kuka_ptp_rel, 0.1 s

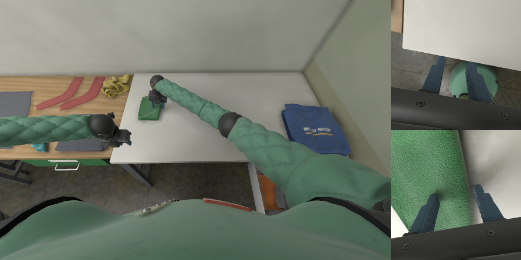R joints 48 -6 -62 53 45 -77 49, 822 255 852, 1 19 -98, 0 -98 -19, 53. L joints 72 74 -111 135 46 -65 73, 476 345 992, 17 0 -99, 0 -100 0, 32. Torso joints 930. Base. Head 0 58. Camera 133 8 1674, 52 0 -85, 0 -100 0

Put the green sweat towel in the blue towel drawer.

R: PTP_REL {A1 -0.06, A2 -0.14, A3 0.01, A4 -0.39, A5 -0.06, A6 0.25, A7 -0.17}
